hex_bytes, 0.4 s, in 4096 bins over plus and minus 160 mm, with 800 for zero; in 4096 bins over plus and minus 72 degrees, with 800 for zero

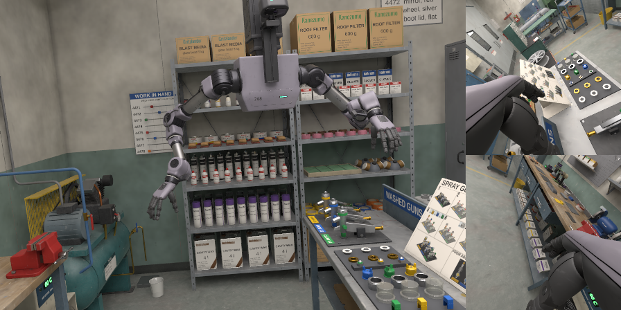R -332 452 1631, 0 100 0, -66 0 -75, 96, tips 15 -12 123, 26 105 124, 5 106 125, -16 106 122, -40 102 103. L 591 220 1543, 0 100 0, -15 0 99, 96, tips 15 12 123, 26 -105 124, 5 -106 125, -16 -106 122, -40 -102 103. Base. Camera 583, -1 13 99, 100 8 0

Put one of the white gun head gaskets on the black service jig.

80080080080080080000080080080080080080080080080080080080080080080080080080080080080000080080080080080080080080080080080080080080080075B6828DB
